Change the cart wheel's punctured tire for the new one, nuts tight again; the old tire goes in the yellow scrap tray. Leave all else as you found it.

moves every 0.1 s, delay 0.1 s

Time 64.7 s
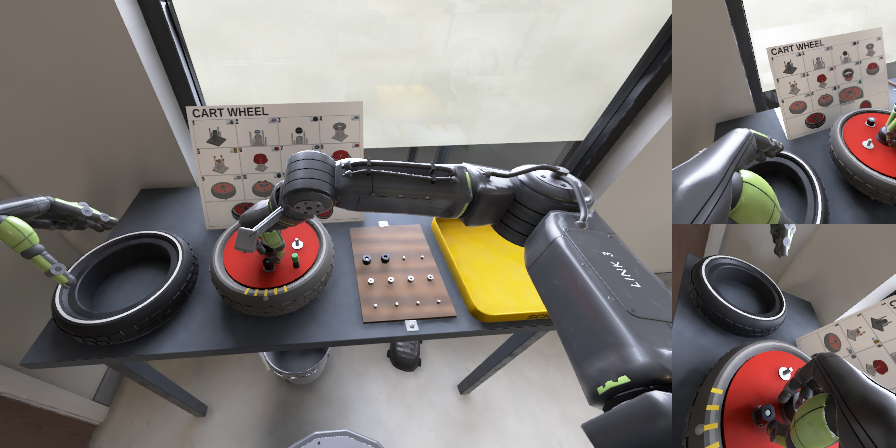C545 R468599333500600500417500556011t515528625i515565625m506543574r490540566l479539559e565557317 L404580320550586504508500400096t515512623i521394624m504394625r487393622l472396602e366556220 E496545

hold
R511499493
R517499486
R506499478e503496500
R489499476 Le500499499
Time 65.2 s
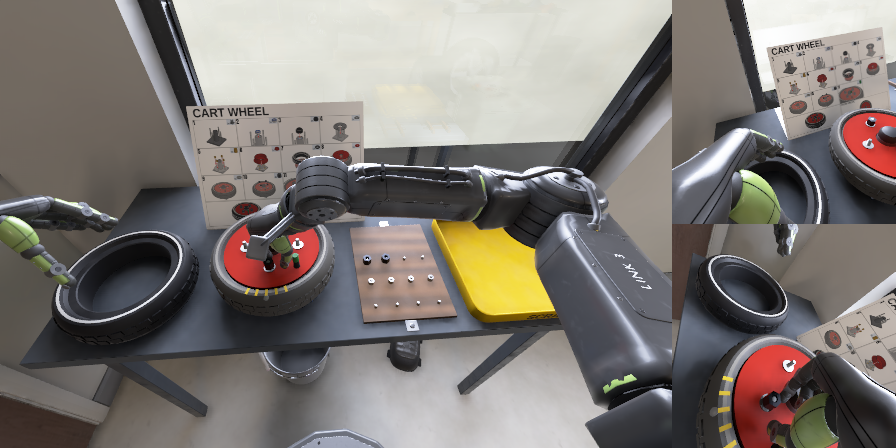C545 R472599330500600500417500556012t515528625i515566625m506543574r490540566l479539559e568557317 L404580320550586504508500400096t515512623i521394624m504394625r487393622l472396602e366556220 E496545

R479499486
R481498503i501493499
R497501518i500498500
R513499523
R523498512
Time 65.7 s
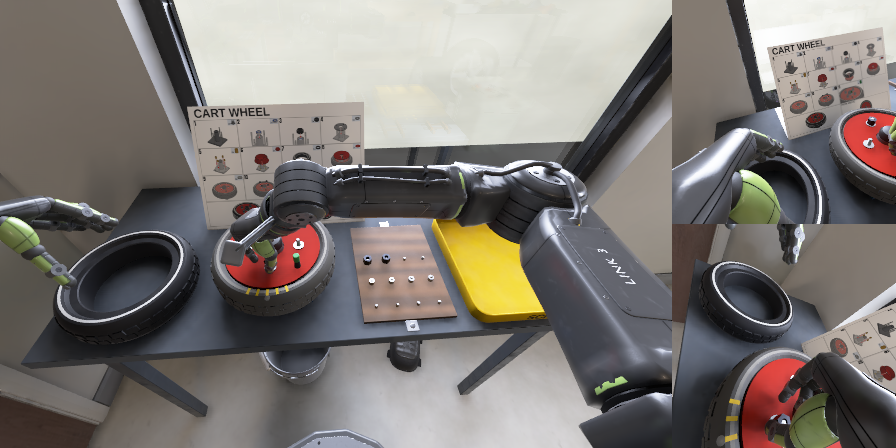C545 R467599331500600500417500556016t520524625i515566625m506543574r490540566l479539559e564556318 L404580320550586504508500400096t515512623i521394624m504394625r487393622l472396602e366556221 E496545

R521498496
R505499480
R488499475
R479499485
R481499503i501494499
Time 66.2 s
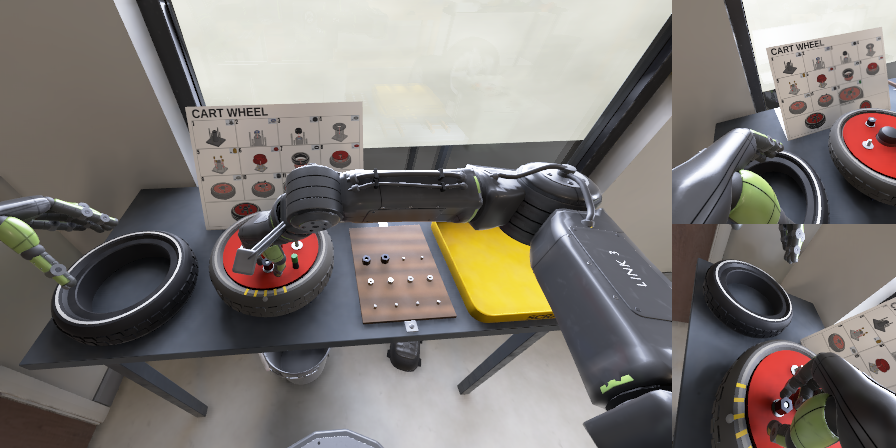C545 R468599325500600500417500556013t515528625i515569626m506543574r490540566l479539559e566556317 L404580320550586504508500400096t515512623i521394624m504394625r487393622l472396602e366556220 E496545

R497499519
R514499524
R523499512
R521499496i499500500
R505499480i499500500
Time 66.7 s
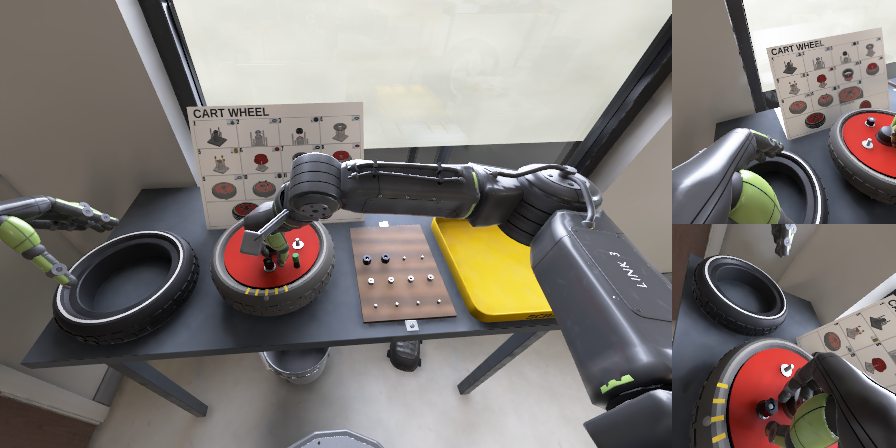C545 R471599331500600500417500556012t515528625i515566625m506543574r490540566l479539559e568557317 L404580320550587504508500400096t515512623i521394624m504394625r487393622l472396602e366556220 E496545

R489499475i499500500
R479499485i500498500
R481499503i501494499
R497498519
R514499524
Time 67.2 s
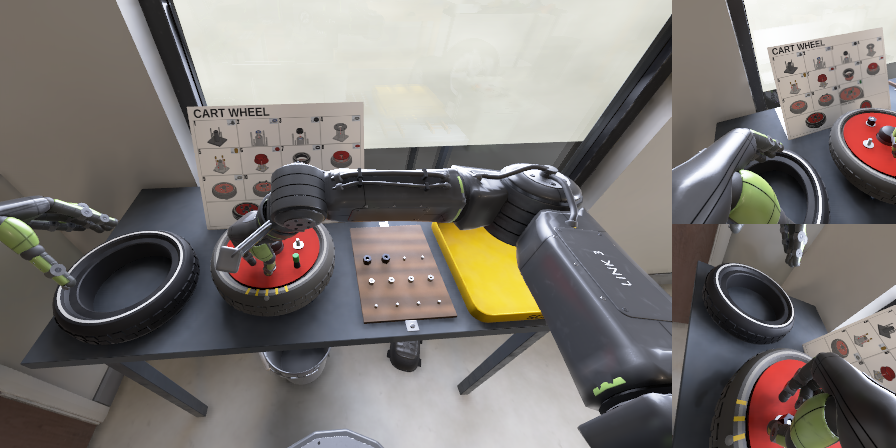C545 R464599328500600500417500556012t515528625i515566626m506543574r490540566l479539559e562557318 L404580320550586504508500400096t515512623i521394624m504394625r487393622l472396602e366556221 E496545

R523499512
R522499497e520498497
R505499480e503496500
R488499475
R479499485i500498500
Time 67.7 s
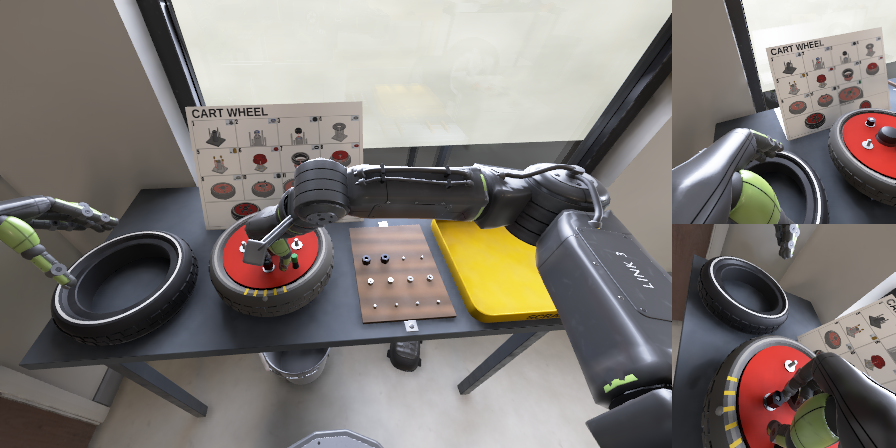C545 R469598326499600500417499556014t515528625i514571626m506543574r490540566l479539559e566556317 L404579320550587504508500400096t515512623i521394624m504394625r487393622l472396602e365556220 E496545

R482498503i501494499
R498499519i500498500
R514500523i500499500
R522499512i500501500
R521499496
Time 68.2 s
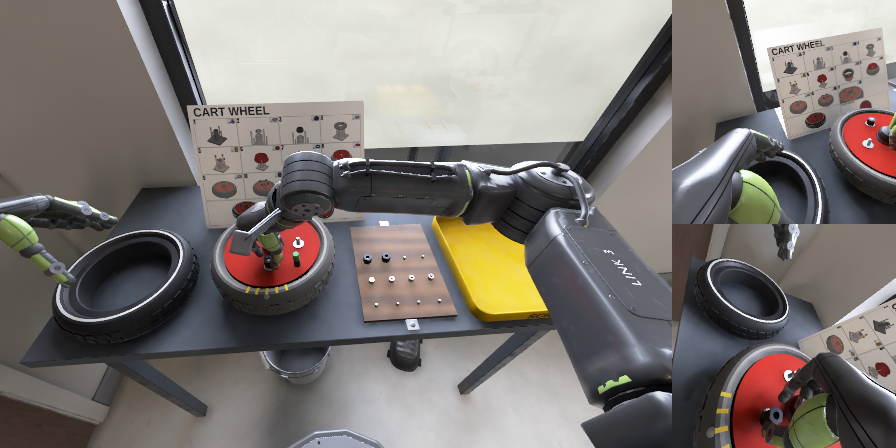C545 R468598332500600500417500556014t517525625i515565626m506543574r490540566l479539559e564556318 L404579320550586504508500400096t515512623i521394624m504394625r487393622l472396602e366556221 E496545

R505500480
R489499475
R479499485i500498500
R481499502i501493499
R497498519i500497500e496495501
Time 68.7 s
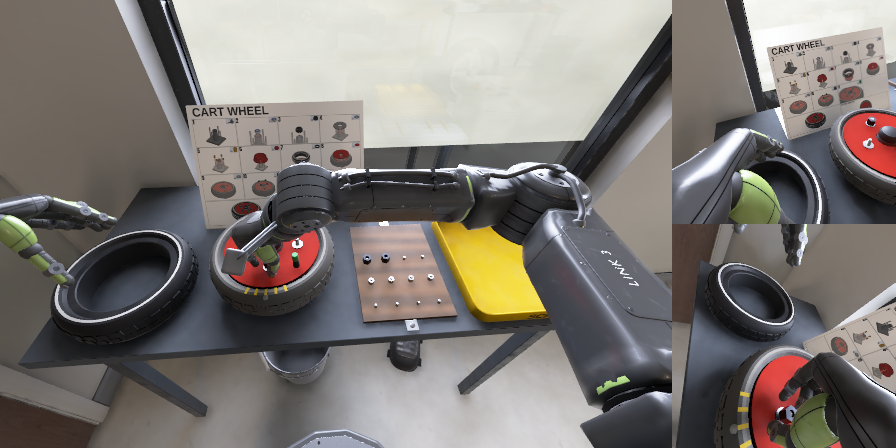C545 R465598327500600500417500556012t515528625i515567626m506543574r490540566l479539559e562557318 L404579320550586504508500400096t515512623i521394624m504394625r487393622l472396602e366556221 E496545

R514499524i500499500 Le500497500
R523499512
R521498496
R505501480
R488498475
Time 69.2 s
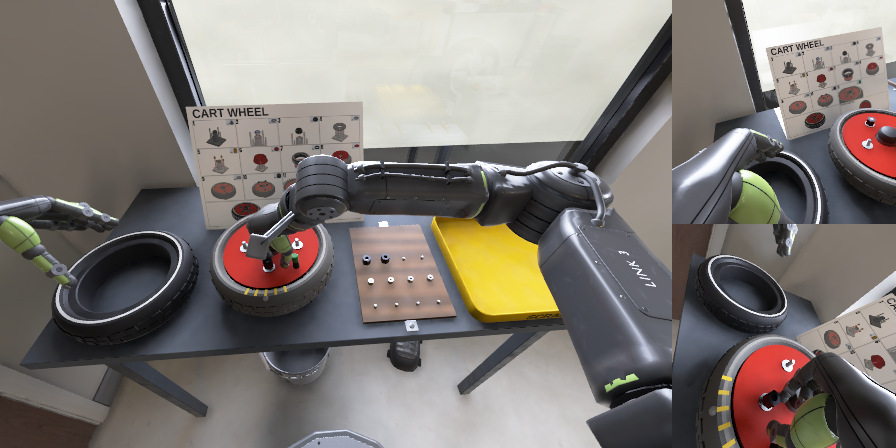C545 R472599330500600500417500556012t515528625i515566626m506543574r490540566l479539559e568556317 L404580320550587504508500400096t515512623i521394624m504394625r487393622l472396602e365556220 E496545

R479498485
R481499502i501494499
R497499519
R512499523
R514499509
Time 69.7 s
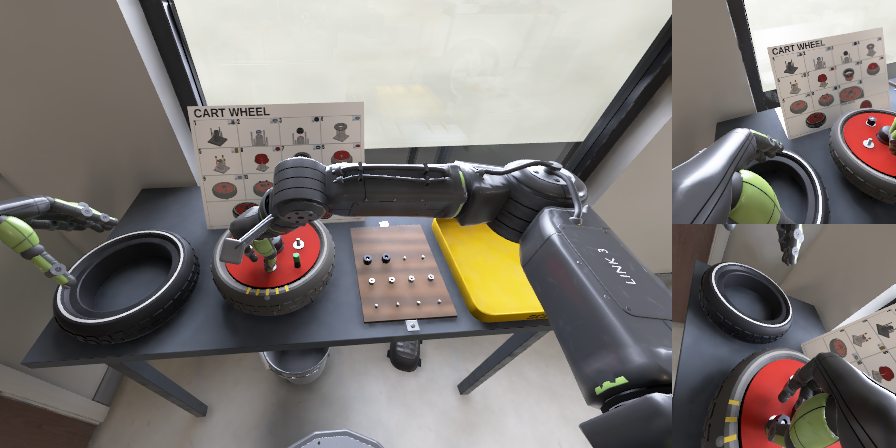C545 R467599331500600500417500556016t520524625i515566626m506543574r490540566l479539559e564556318 L404580320550586504508500400096t515512623i521394624m504394625r487393622l472396602e366556221 E496545

R508499493
R502499489
R500499494
hold
hold
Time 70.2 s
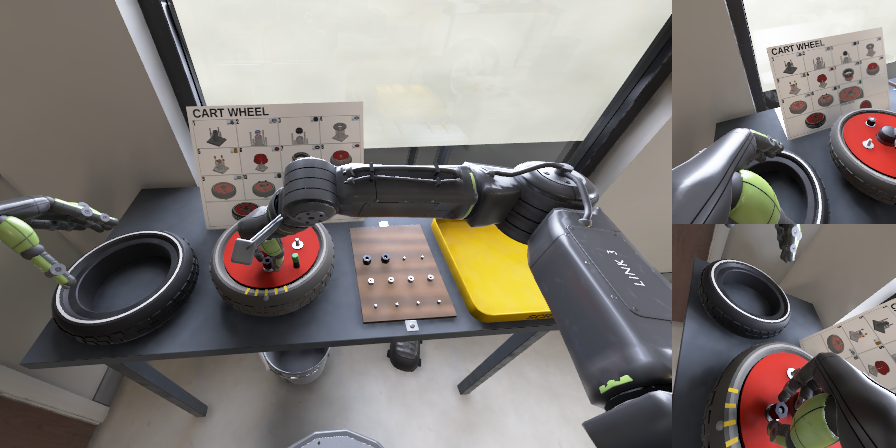C545 R468599329500600500417500556011t515528625i515566626m506543574r490540566l479539559e565556317 L404580320550586504508500400096t515512623i521394624m504394625r487393622l472396602e366556220 E496545

R502499500500507500500
R501499499500514500500
R500499498500517500500
R501499499500517500500
R501499499500517500500
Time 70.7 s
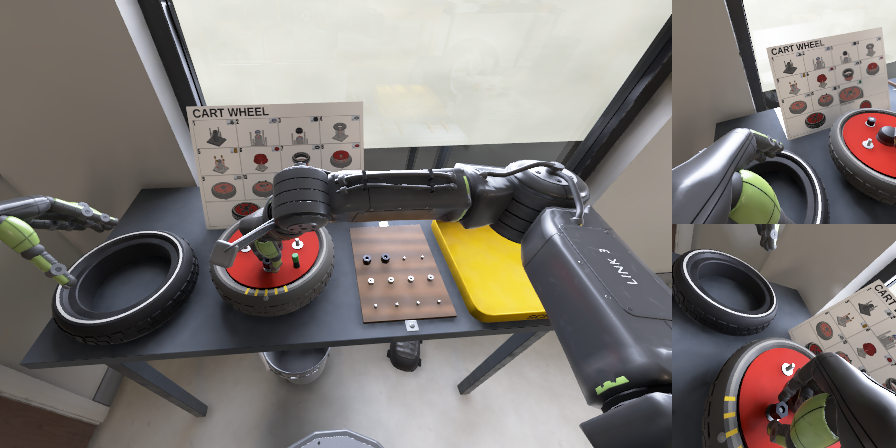C545 R468599329500600500430500572011t515528625i515566626m506543574r490540566l479539559e563556318 L404580320550586504508500400096t515512623i521394624m504394625r487393622l472396602e366556220 E496545

R501498499501515500500
R501498499501509500500
hold
hold
R501499499500500500500t500505500i500494500
hold
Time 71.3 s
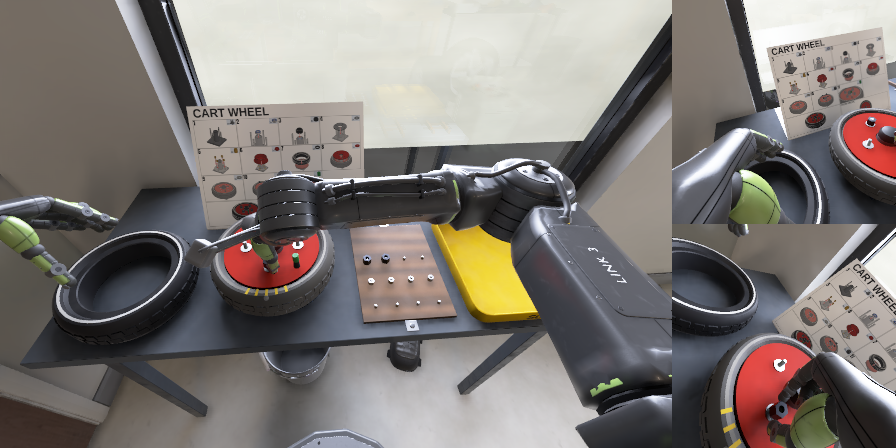C545 R468599329500600500444500583011t515528625i515565626m506543574r490540566l479539559e559556318 L404580320550586504508500400096t515512623i521394624m504394625r487393622l472396602e366556220 E496545

Rt500505500i500494500
Rt500505500i500499500
Rt501507498i501491497m500500499r500500499
Rt502514495i503484494m500500497r500500497l500500497
Rt503520492i504478491
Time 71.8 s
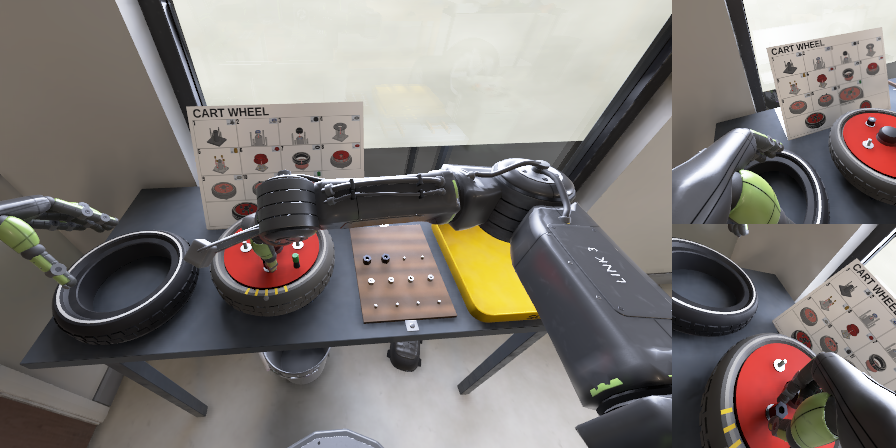C545 R468598329500600500444500583004t515533625i515561626m506543574r490540566l479539559e559556318 L404580320550586504508500400096t515512623i521394624m504394625r487393622l472396602e366556220 E496545

R501498499m500500497r500500497l501500497
R501495499m500500497r500500497l501501498
R501492499t502519493m500500497l501501498
R502489499m500500497r500500497l500500498
R507484501m500500497l500500498
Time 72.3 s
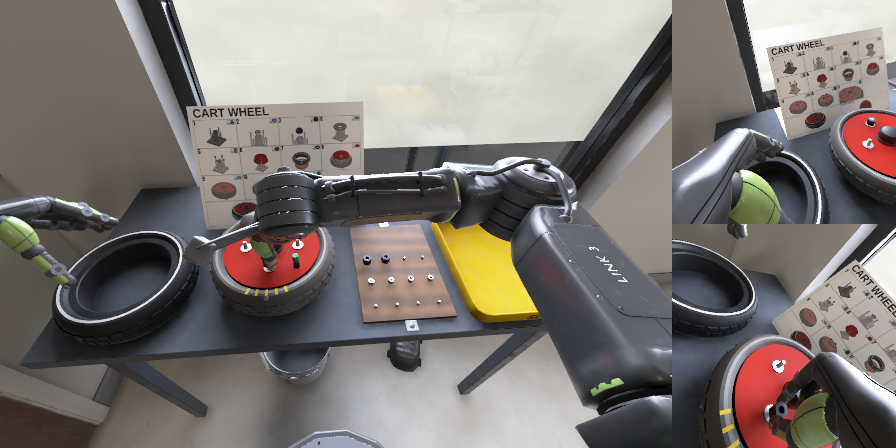C545 R468597329500600500444500583003t515534624i516560625m506544569r490540561l479540555e559555318 L404580320550586504508500400096t515512623i521394624m504394625r487393622l472396602e366556220 E496545

R515481504500499500500m500500497r500501497l500500498
R530487508500498500500e529493496
R543496512499497500500m500500497r500501498l500501498e543499494
R550500514499497500500e549503489
R550500514500497500500e549503485
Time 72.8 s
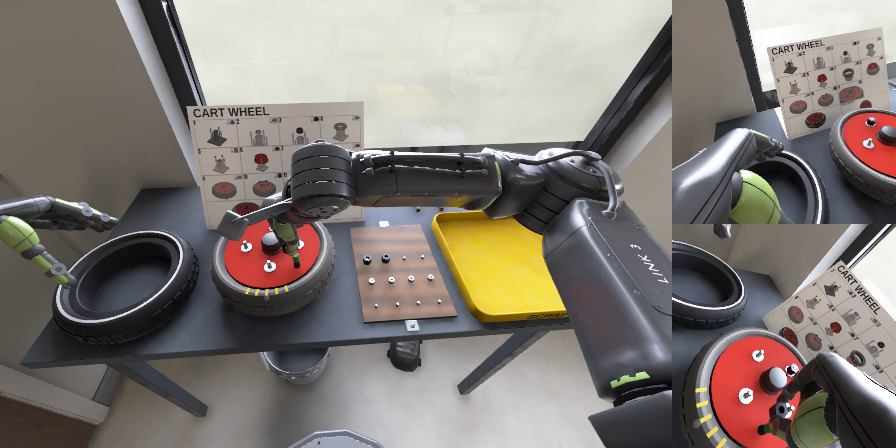C545 R480591332500600500442500581003t515534624i516560625m506544565r490541558l478541552e572552316 L404580320550586504508500400096t515512623i521394624m504394625r487393622l472396602e366556221 E496545

R549500514500497500500m500501498r500501499l500501499e546502482
R549501514500497500500
R549501514500497500500
R550500514500497500500r499502499
R550500515500497500500
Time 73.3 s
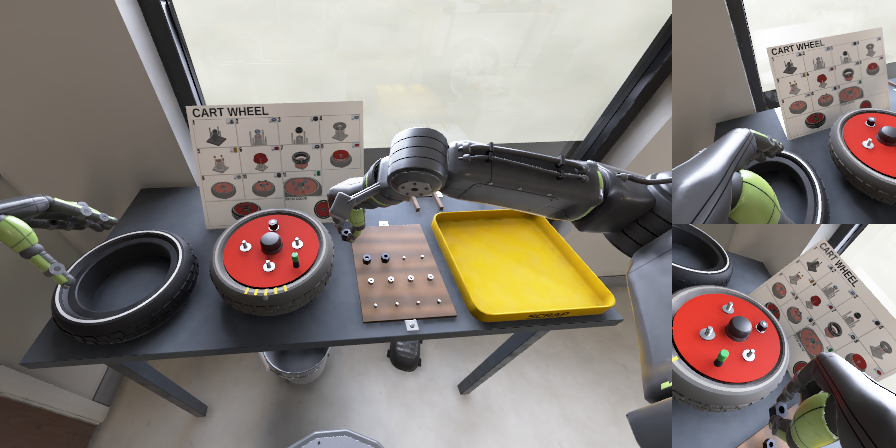C545 R510591341500600500437500578003t515534624i516560625m506545562r490542556l478542551e601554302 L404580320550586504508500400096t515512623i521394624m504394625r487393622l472396602e366556220 E496545

R550502515500497500500
R549505514500497500500
R546511514500497500500e523502475
R535526510
R522539506500499500500
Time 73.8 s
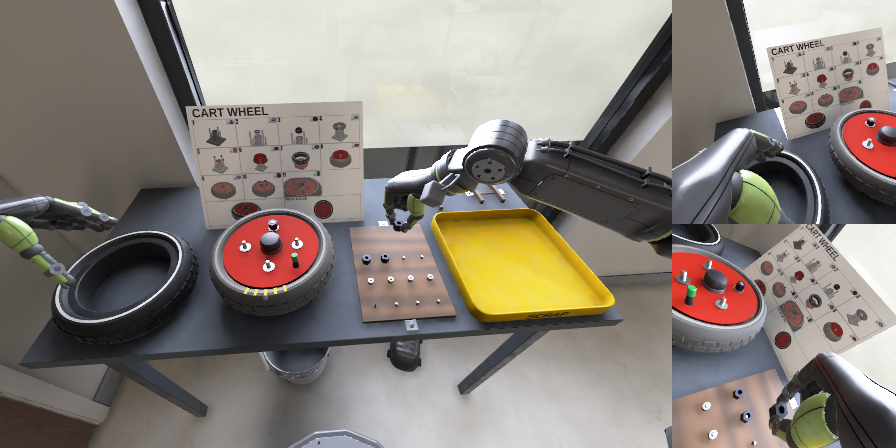C545 R535596349500600500433500574003t515534624i516560625m506545562r489543556l478542551e615557289 L404580320550586504508500400096t515512623i521394624m504394625r487393622l472396602e365556220 E496545

R511543502
R503539500
R500530499
R500520499
R500509499
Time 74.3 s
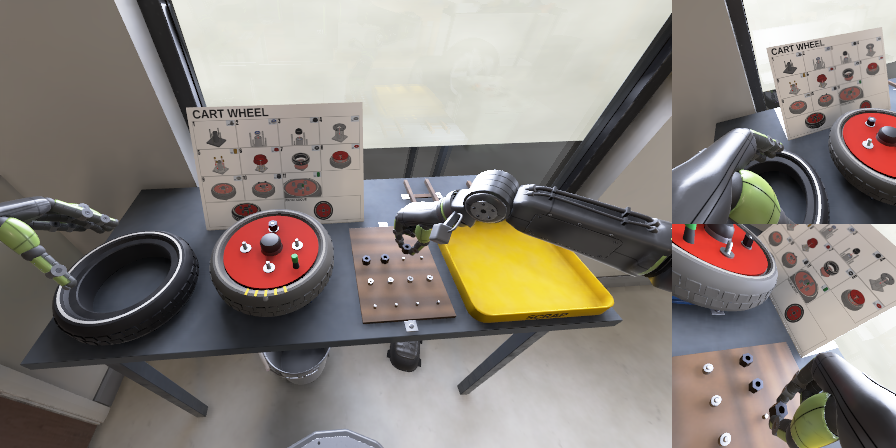C545 R540616350500600500432500574003t515534624i516560625m506545562r489543556l478542551e616564286 L404580320550586504508500400096t515512623i521394624m504394625r487393622l472396602e365556220 E496545

hold
hold
hold
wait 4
R501505501
R501511502
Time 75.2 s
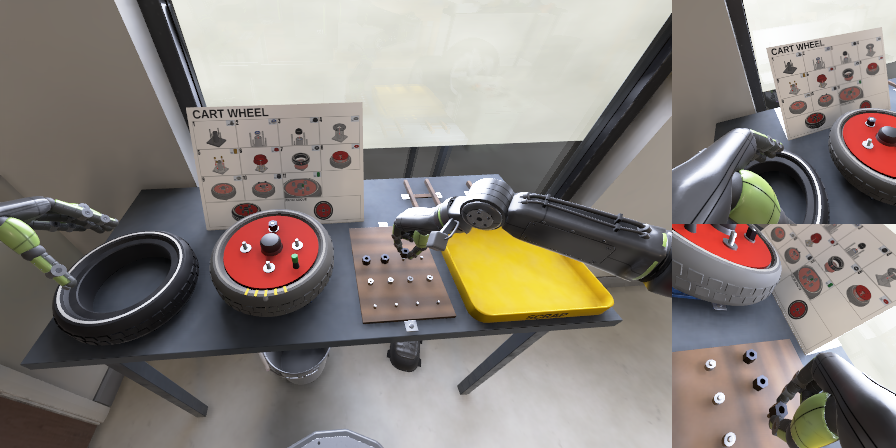C545 R539619350500600500432500574003t515534624i516560625m506545562r489543556l478542551e616565286 L404580320550586504508500400096t515512623i521394624m504394625r487393622l472396602e365556220 E496545

R501512501
R501509500t502515495i503484495
R501504499t501505499i501495499
Rt500499500i500501500
Rt500497500i499503499
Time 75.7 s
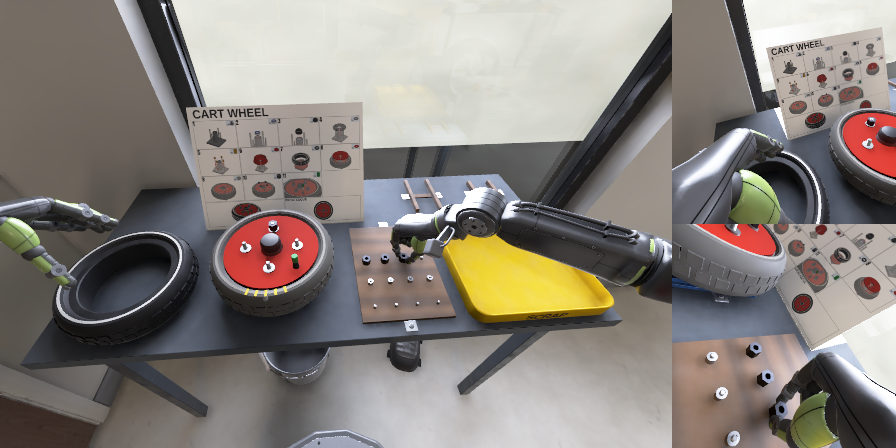C545 R540624351500600500432500574004t515534624i516560626m506545562r489543556l478542551e615567287 L404580320550586504508500400096t515512623i521394624m504394625r487393622l472396602e365556220 E496545

Rt500495500i499504500
Ri499503500
Rm500500502r500499502l500499501
Ri500501500m500500504r500498504l500498504
Rm500499508r501497505l501498506
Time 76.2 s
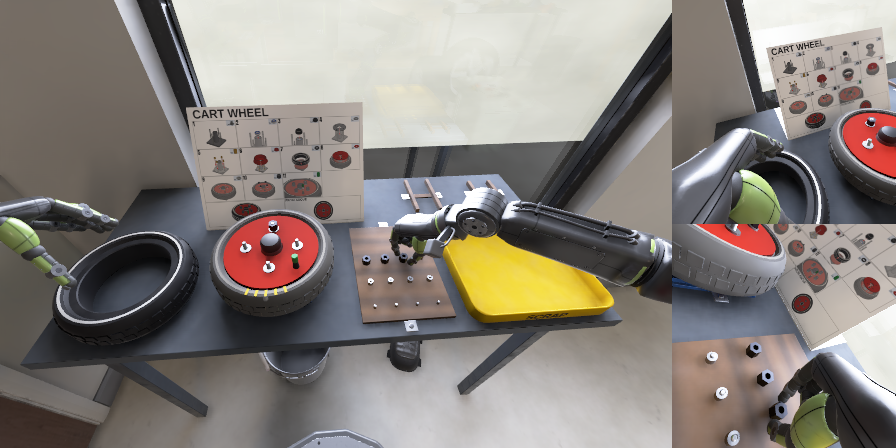C545 R540624351500600500432500574012t515528624i515565626m506545563r490543556l478542551e615567287 L404580320550586504508500400096t515512623i521394624m504394625r487393622l472396602e365556220 E496545

Rm500499505r500499506l501499504
hold
Rm500499504r500500504l500500502
Rr500500502
R501498499r500500502
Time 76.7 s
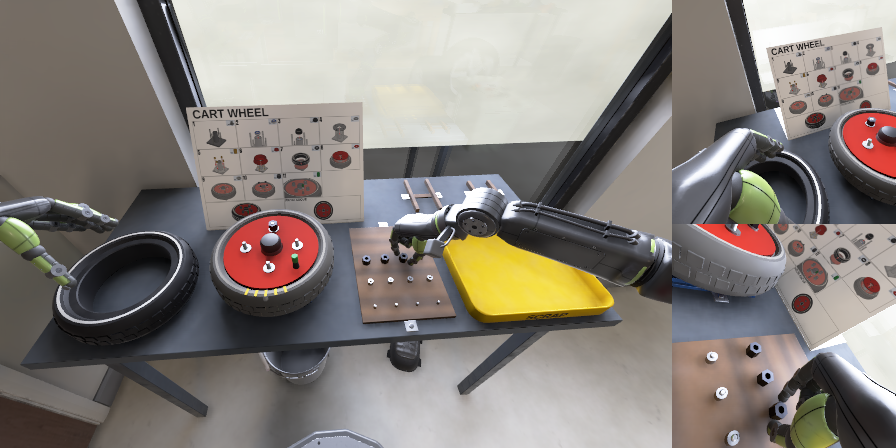C545 R540623351500600500432500574011t515528624i515566626m506543571r490540564l478540557e615567287 L404580320550586504508500400096t515512623i521394624m504394625r487393622l472396602e365556220 E496545

R501487499m500500502l501500501
R500474500m500501502e502489501
R500462500l501500501e502484502
R499454500e501482503
R492451500500498500500l500499501e496482508
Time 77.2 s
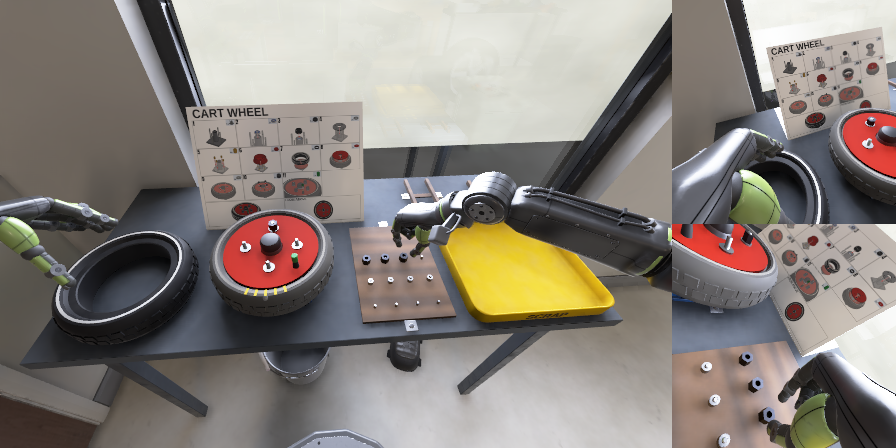C545 R540613351500600500433500574011t515528624i515566626m506543574r490540566l479540559e616562287 L404580320550586504508500400096t515512623i521394624m504394625r487393622l472396602e365556220 E496545

R483454500500496500500
R470464501500494500500
R458476501499491500500
R452488502500490500500
R450497502500490500500
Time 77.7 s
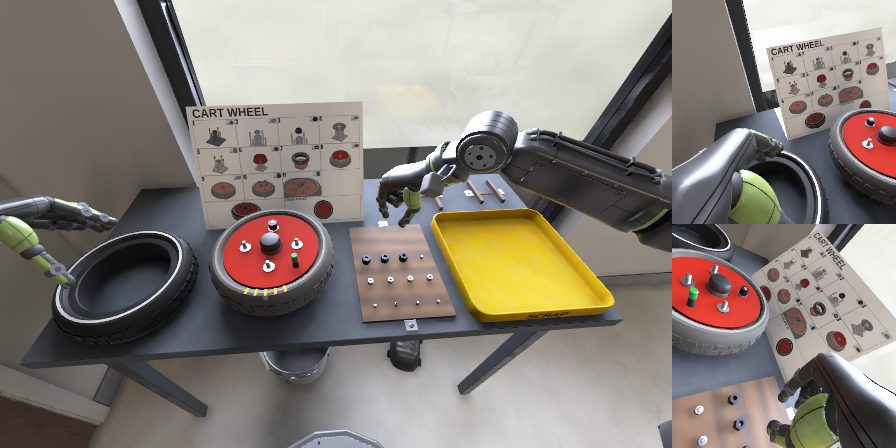C545 R524591352500600500424500566012t515528624i515566626m506544574r490540566l479539560e605555300 L404580320550586504508500400096t515512623i521394624m504394625r487393622l472396602e365556220 E496545

R449500501500490500500e463497527
R449500501501490500500
R450500501501490500500
R449501500500489501500
R449500501500490501500
